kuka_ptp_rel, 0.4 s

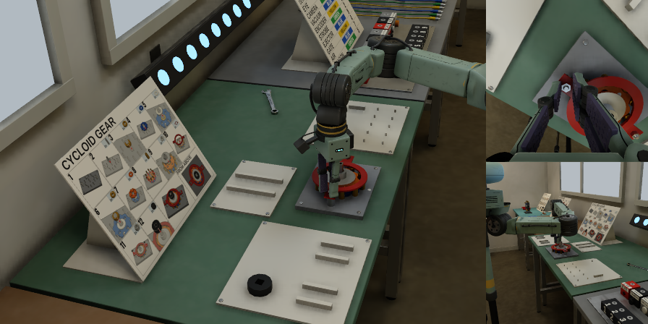R joints 48 89 -79 120 94 -100 -130, 636 83 54, 0 0 -100, 37 -93 0, 17. Torso joints 574. Base. Camera 679 1383 912, 10 -85 -52, -99 -8 -6

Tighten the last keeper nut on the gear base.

GRIP(0.2)
